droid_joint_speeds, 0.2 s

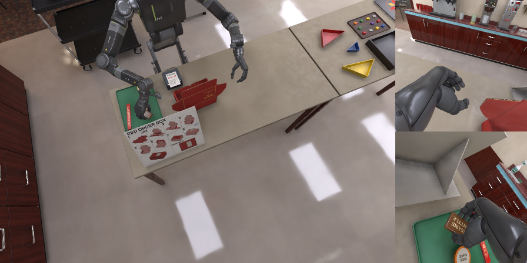R joints 51 47 -58 92 27 -91 89, 531 -357 90, 0 0 -100, 61 -79 0, 40, tips 15 18 124, 21 73 125, 4 73 125, -12 73 121, -28 69 109. L joints 33 39 -21 98 39 -59 70, 599 245 206, 35 -61 -71, -87 -49 0, 28, tips 15 -25 124, 21 -68 125, 4 -68 125, -12 -68 121, -28 -71 109. Torso joints 349. Base. Camera 1213 -251 1309, -33 11 -94, 41 91 -3

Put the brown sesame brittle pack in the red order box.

[0.20, 0.04, 0.10, 0.42, 0.16, -0.36, -0.20, 0.74, 0.000, 0.000, 0.000, 0.000, 0.000, 0.000, 0.000, 0.000, 0.000, 0.000, 0.000, 0.000, 0.000, 0.000, 0.000, 0.00, 0.00, 0.00, 0.01, 0.00, 0.00, 0.00, 0.71, 0.000, 0.000, 0.000, 0.000, 0.000, 0.000, 0.000, 0.000, 0.000, 0.000, 0.000, 0.000, 0.000, 0.000, 0.000, 0.000, 0.000, 0.000, 0.00]
